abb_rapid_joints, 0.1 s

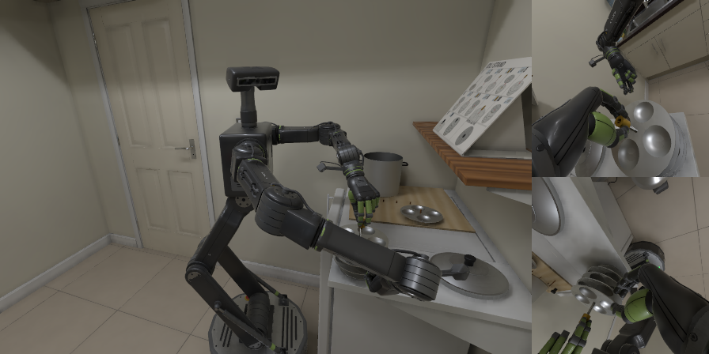R joints 80 71 -100 56 -34 95 -121, 417 -420 987, -13 99 -2, 5 -1 -100, 16, tips 15 31 124, 23 62 125, 6 63 125, -10 40 66, -21 39 60. L joints 93 -8 -94 81 77 -40 19, 401 -279 1029, 8 -17 -98, -21 96 -19, 14, tips 14 -32 123, 24 -59 125, 7 -63 125, -10 -43 56, -22 -42 51. Torso joints 452. Base. Camera 194 -1042 1450, -10 94 -34, 99 9 -4
T_ROB_R: MoveAbsJ [79.7,71.3,-99.8,56.1,-34.4,94.8,-121.3], vmax, fine, tool0;
T_ROB_R: g_MoveTo 16.1;
T_ROB_R: Set_thumb [15.3,31.4,124.3];
T_ROB_R: Set_index [23.2,62.2,125.3];
T_ROB_R: Set_middle [6.4,62.7,125.1];
T_ROB_R: Set_ring [-9.9,40.3,66.2];
T_ROB_R: Set_little [-21.5,38.7,59.7];
T_ROB_L: MoveAbsJ [92.7,-8.2,-94.1,81.0,77.3,-39.9,18.6], vmax, fine, tool0;
T_ROB_L: g_MoveTo 13.9;
T_ROB_L: Set_thumb [14.0,-32.0,123.4];
T_ROB_L: Set_index [23.6,-58.8,124.8];
T_ROB_L: Set_middle [6.8,-63.0,124.9];
T_ROB_L: Set_ring [-9.7,-43.1,55.8];
T_ROB_L: Set_little [-21.9,-41.9,51.2];
Set_torso [451.8];
Set_base [0.0,0.0,0.0];

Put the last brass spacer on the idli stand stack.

T_ROB_R: MoveAbsJ [79.8,71.4,-99.8,56.1,-34.4,94.9,-121.2], vmax, fine, tool0;
T_ROB_R: Set_thumb [15.4,31.7,124.5];
T_ROB_R: Set_index [23.2,62.3,125.3];
T_ROB_R: Set_middle [6.4,62.8,125.1];
T_ROB_R: Set_ring [-9.9,40.4,66.3];
T_ROB_R: Set_little [-21.2,38.7,59.7];
T_ROB_L: MoveAbsJ [92.0,-8.3,-94.4,81.0,76.5,-39.6,18.8], vmax, fine, tool0;
T_ROB_L: g_MoveTo 0.0;
T_ROB_L: Set_thumb [15.2,-45.2,119.4];
T_ROB_L: Set_index [22.5,-53.3,123.3];
T_ROB_L: Set_middle [5.8,-55.8,121.9];
T_ROB_L: Set_ring [-9.9,-42.7,55.7];
T_ROB_L: Set_little [-21.1,-41.1,51.9];
Set_base [0.1,0.1,0.0];
